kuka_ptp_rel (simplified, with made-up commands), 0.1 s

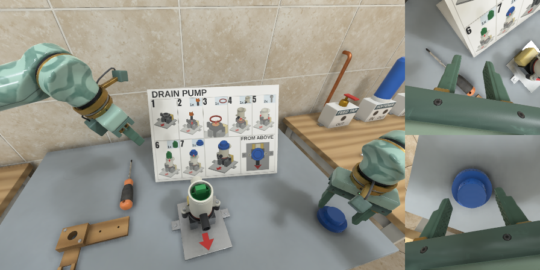R joints 106 63 -106 112 -121 92 -131, 468 -313 49, 0 1 -100, 46 89 1, 66. L joints 110 63 -87 117 -116 88 -6, 521 239 196, 34 -24 -91, -57 -82 1, 35. Torso joints 241. Base. Head 8 39. Camera 193 11 487, 77 10 -63, 13 -99 0

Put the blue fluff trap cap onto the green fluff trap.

R: PTP_REL {A1 -0.69, A2 -0.08, A3 -0.10, A4 -0.11, A5 -0.27, A6 -0.72, A7 0.39}
